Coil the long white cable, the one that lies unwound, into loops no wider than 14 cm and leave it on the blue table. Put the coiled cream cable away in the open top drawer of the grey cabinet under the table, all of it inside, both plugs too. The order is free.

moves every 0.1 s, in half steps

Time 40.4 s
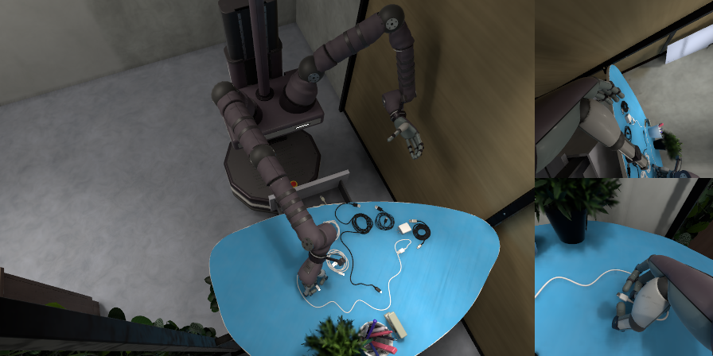C563 R534843306526592472427500432010t516523621i516561623m506535580r491532570l478532563e484775413 L627807440459492409413473542114t515524637i521391641m504391641r487390636l472389618e607726531

R498502502i500495500
Rt500504500i500495500
Ri501495500
Rt500502500i501495500
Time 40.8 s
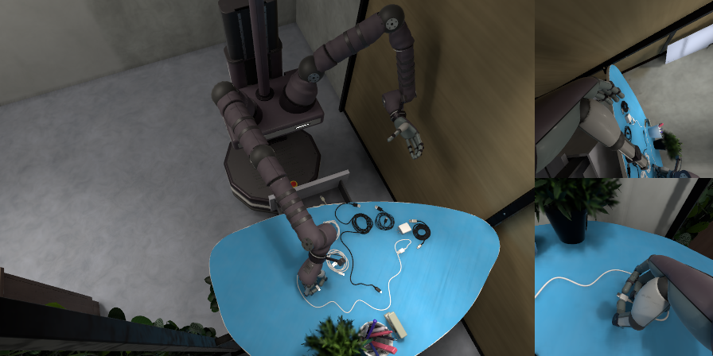C563 R534843306526592472427500432003t516528621i517556623m506535579r491532570l478532563e484775413 L627807440459492409413473542114t515524637i521391641m504391641r487390636l472389618e607726531

Rt500497500i501495500
Ri500495500
Ri500495500
Ri500495500
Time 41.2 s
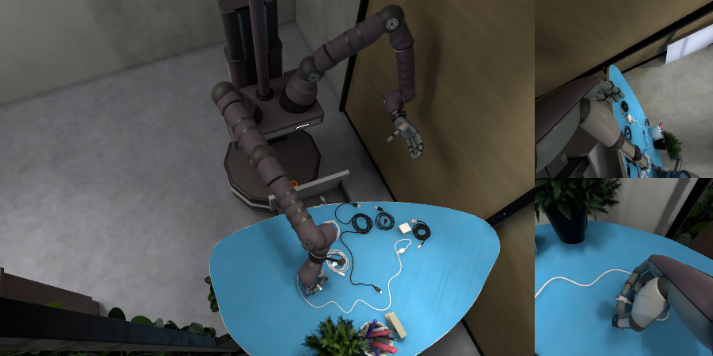C563 R534843306526592472427500432002t516525621i517550623m506535579r491532570l478532563e484775413 L627807440459492409413473542114t515524637i521391641m504391641r487390636l472389618e607726531

Ri500500499
Rt500504499i501498498m500500499r500500499l500500499
Rt500507499i501495497m500500496r500500496l500500497
Rt500507499i501493497
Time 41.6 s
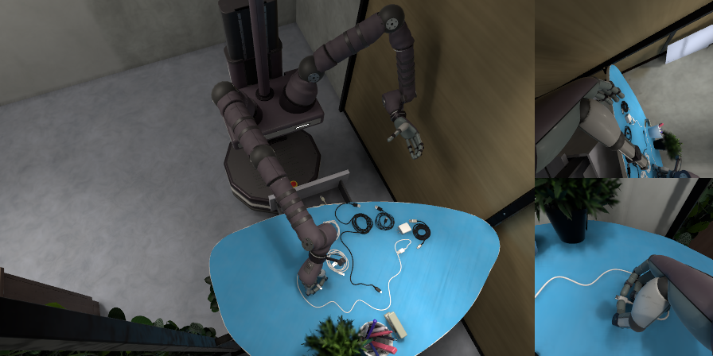C563 R534843306526592472427500432000t517528621i518550622m506535578r491532569l478532561e485775413 L627807440459492409413473542114t515524637i521391641m504391641r487390636l472389618e607726531

Ri501492496m500500496r500500496l500501497
Rt500506498i502491495m500500496r500501496l500501497
Rm500500496l500501497
Ri501491495m500500496r500501497l500501497
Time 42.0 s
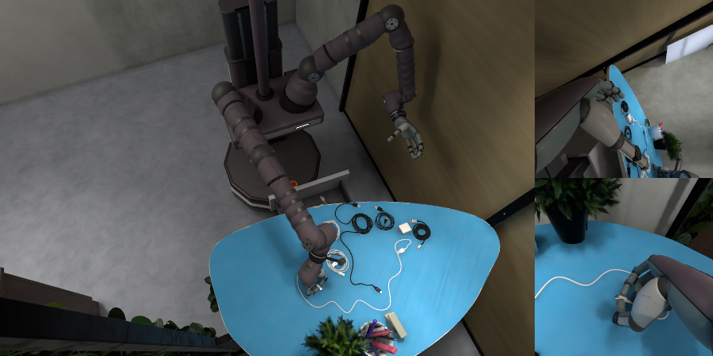C563 R534843306526592472427500432000t517529622i518550623m507535572r491533563l477533557e485775413 L627807440459492409413473542114t515524637i521391641m504391641r487390636l472389618e607726531

Rm500500496r500501497l500501497
hold
Rm500501497r500501497l500501497
hold
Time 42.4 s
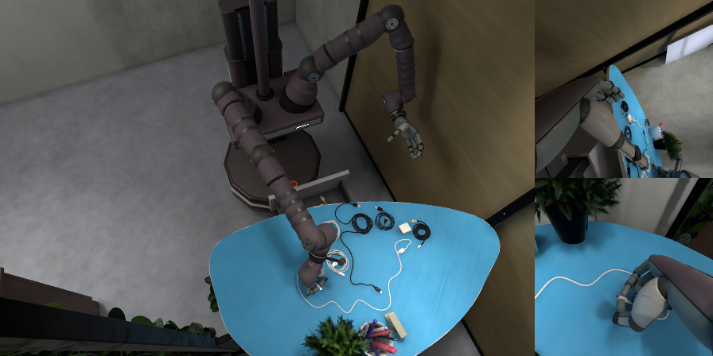C563 R534843306526592472427500432000t517529622i517550623m507535568r491534560l477534554e485775413 L627807440459492409413473542114t515524637i521391641m504391641r487390636l472389618e607726531

hold
R496492501m500502499r500502499l500501499
R495482503
R495472503498498500500
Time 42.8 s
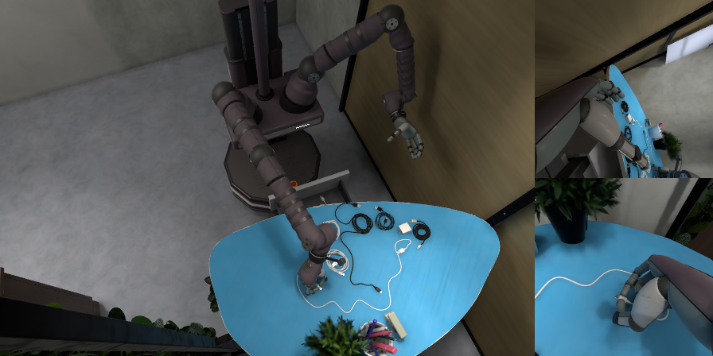C563 R534843306526592472427500432000t517529622i517550623m507538566r491536558l477535552e484775413 L627807439459492409413473542114t515524637i521391641m504391641r487390636l472389618e607726531

R497462508497492504500t499503498i501493496
R493456515494478509500t499501498i501495497
R488450526489462516500i501494497m500499501r500499501l500500501
R479448539484446522500m500499502r500499502l500499502
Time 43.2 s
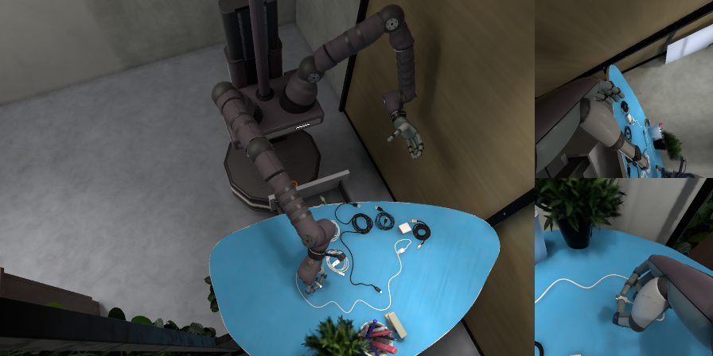C563 R533836308525593471434495425000t516528622i517550623m507538566r491536558l477535552e482762414 L627807439459492409413473542114t515524637i521391641m504391641r487390636l472389618e607726531

R473452552480432523500e445352525
R468462560481422519500t499503498i501494496e438364530
R465474565483416517500i502493496m500500499r500500499l500501499
R462484569486412514500t500504498i502492495
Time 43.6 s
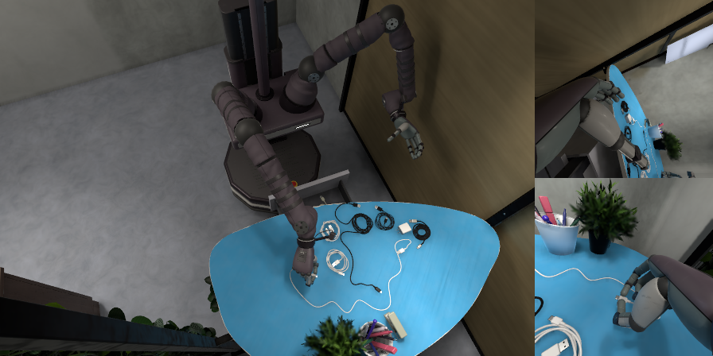C563 R529830315525592471469479407000t516528622i517550623m507537567r491536559l477535553e474739419 L627807440459492409413473542114t515524637i521391641m504391641r487390636l472389618e607726531

R460488568490412511500t500505498i502491495m500501499r500501498
R460490568492412509500t500505498i501490494m500501499e455440525
R459490566497412508500e463456518
R459492566501412508500i501491494e470470511
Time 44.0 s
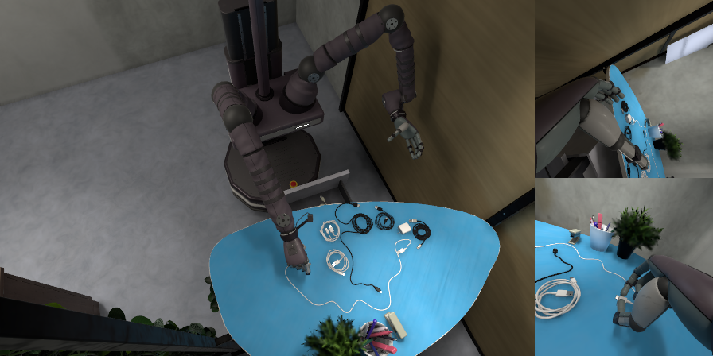C563 R524828326532593480518473405000t516529622i517550624m507538566r491537557l477535552e466728423 L627807440459492409413473542114t515524637i521391641m504391641r487390636l472389618e607726531

R457496566505412509500e469484501
R455502566510412512500e483498495
R459502564512412514500e493512491
R459504562511412518500
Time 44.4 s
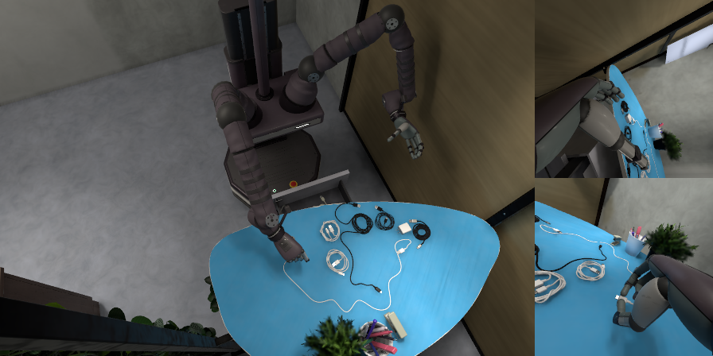C563 R518827337532595499562478425000t516529622i517550624m507538566r491537557l477535552e462726423 L627807440459492409413473542114t515524637i521391641m504391641r487390636l472389618e607726531

R459506562513414518500
R460506560513414520500
R461506563513414520500
R463506563511412518500
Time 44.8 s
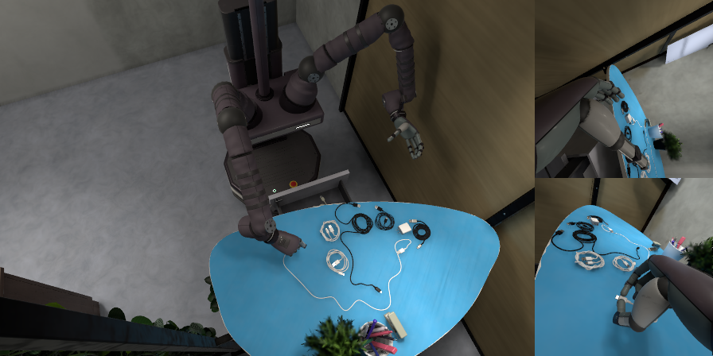C563 R511829348517597517592491461000t516529622i517550624m507538566r491537557l477535552e462730421 L627807440459492409413473542114t515524637i521391641m504391641r487390636l472389618e607726531

R465508565511412518500
R463512567512412516500
R462516573514414514500e531544483
R456522580516416511500e531538487
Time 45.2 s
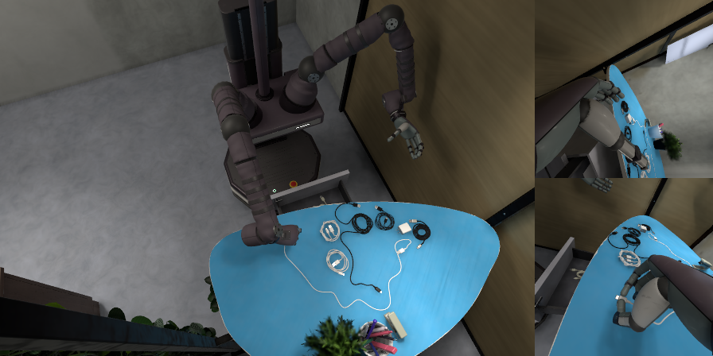C563 R504830360497596527600501508000t516529622i517550624m507538566r491537557l477535552e465736418 L627807440459492409413473542114t515524637i521391641m504391641r487390636l472389618e607726531

R453528588519420507500e528532490
R453536592520438503500e517516497
R455542588518458501500
R465544575
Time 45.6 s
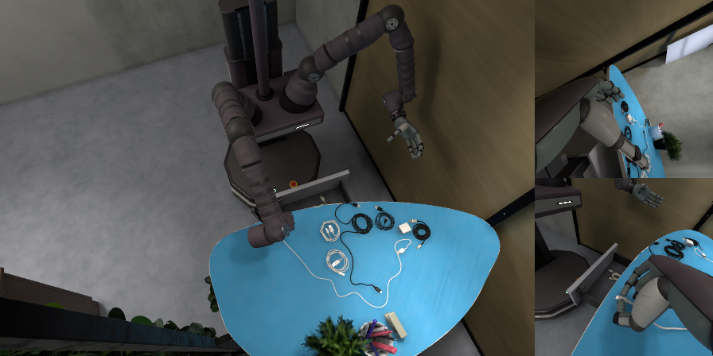C563 R496835375483593533590501544000t516529622i517550624m507538566r491537557l477535552e468738417 L627807440459492409413473542114t515524637i521391641m504391641r487390636l472389618e607726531

R474542559506490499500t500504498
R485538542500496498500t499501498i501494496
R489532531m500499501r500499501
R493522517496500497500m500499502r500499502l500499501
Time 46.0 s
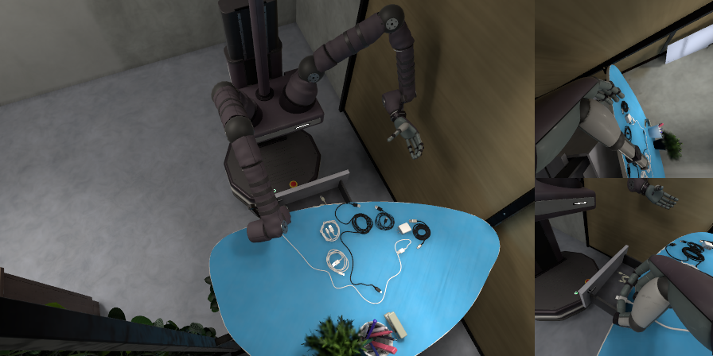C563 R493842383482592534588500548000t516528622i517550623m507537566r491536558l477535552e467737418 L627807440459492409413473542114t515524637i521391641m504391641r487390636l472389618e607726531

Rt500501499i501496497
Rt500501500i500499499m500501499r500501499l500501500
R498500502500500500500t500499500i500501500l500501499
Rt500497500i500503500
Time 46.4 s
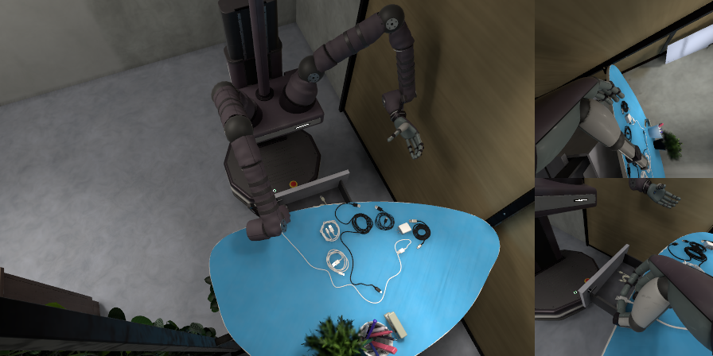C563 R492844384482593533588500548001t516528622i517551623m507538566r491537558l477536553e467736418 L627807440459492409413473542114t515524637i521391641m504391641r487390636l472389618e607726531

Rt499494501i499505500
Rt500494500i499509500m500498506r500498505l500498504
Rt500499500m500497509r500496508l500498505
Rt500502500i499503500m500498509r500496508l500498506
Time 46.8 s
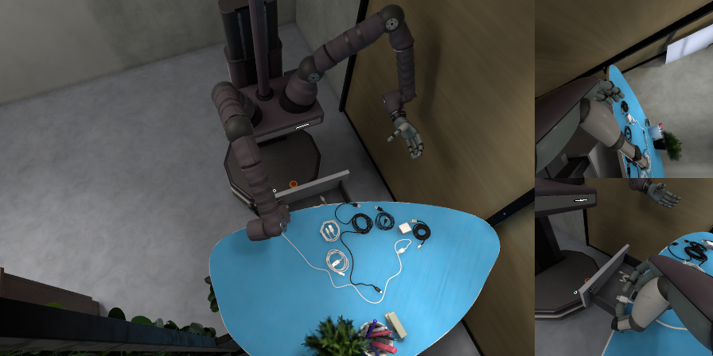C563 R492844384482593533588500548011t516522622i516559623m507535572r491534563l478534556e467736418 L627807440459492409413473542114t515524637i521391641m504391641r487390636l472389618e607726531

Rm500500507r500498506l500498505
Rr500500504l500498505
Rm500500503r500500503l500499503
Ri500500499
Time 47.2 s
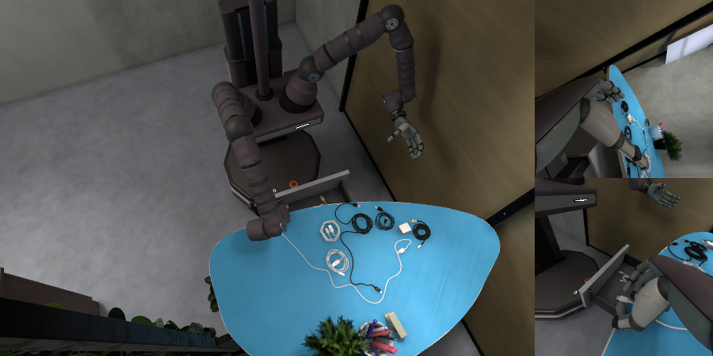C563 R492844384482593533588500548008t516524622i516560623m507535579r491532569l478531562e467736418 L627807440459492409413473542114t515524637i521391641m504391641r487390636l472389618e607726531

hold
hold
hold
Rt499492500i499507500
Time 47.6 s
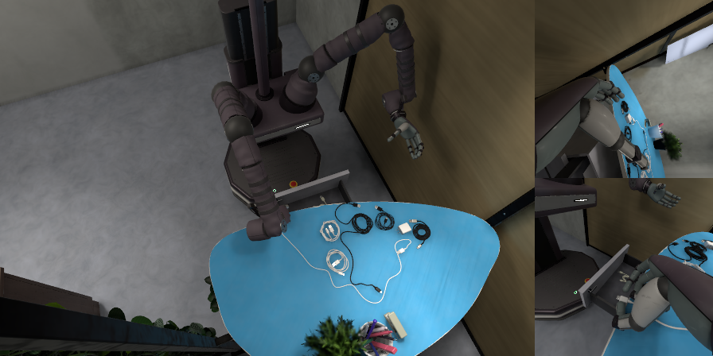C563 R492844384482593533588500548008t516524622i516560622m507535579r491532570l478532562e467736418 L627807440459492409413473542114t515524637i521391641m504391641r487390636l472389618e607726531

R496498501
hold
hold
hold
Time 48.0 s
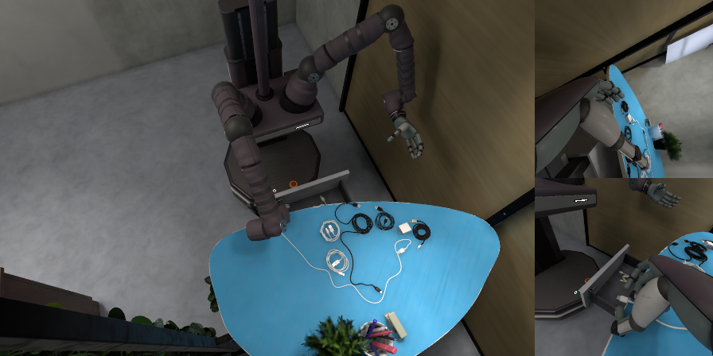C563 R492843384482593533588500548019t515517622i515567623m507535580r491532570l478532562e467736418 L627807440459492409413473542114t515524637i521391641m504391641r487390636l472389618e607726531

hold
R498496500 L498496502
R498488500e504490501 L498486502e500488498
R498474500e504476501 L498472502e500474498
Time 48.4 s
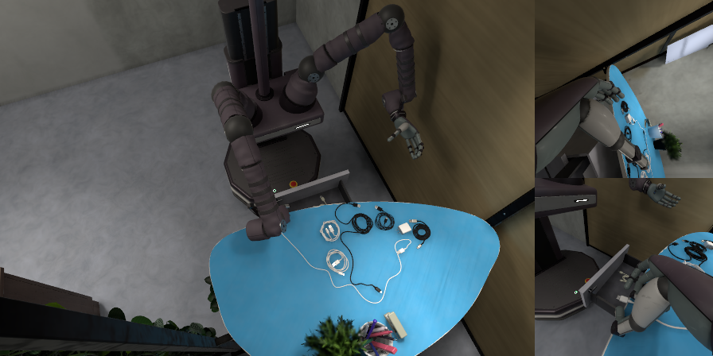C563 R492843383482593533588500548020t515517622i515567623m507535580r491532570l478532562e467736418 L627807440459492409413473542114t515524637i521391641m504391641r487390636l472389618e607725531

R498456502e504460501 L498456502e500458498
R498442502e502448502 L498442502e498446500
R498432502e500440502 L498432500e494436499
R498434502e500440502 L498432500e496438499
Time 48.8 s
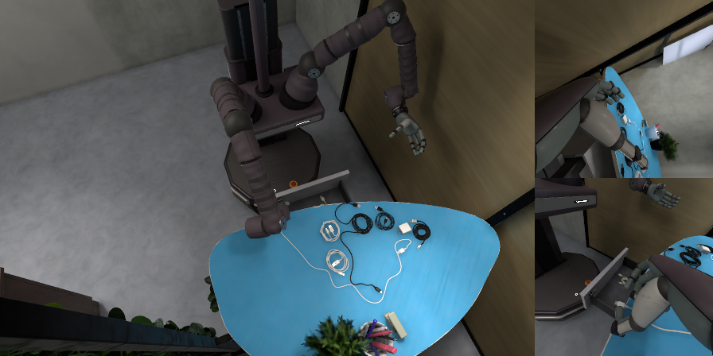C563 R492835383482593533588500548020t515517622i515567623m507535580r491532570l478532562e467728418 L627799440459492409413473542114t515524637i521391641m504391641r487390636l472389618e606717531

R498436502e500442500 L498434500e496438499
R498444502e500446498 L498442502e500444500
R498444500e500448498 L498442502e502446500
R498446500e500448498 L496444501e502446500
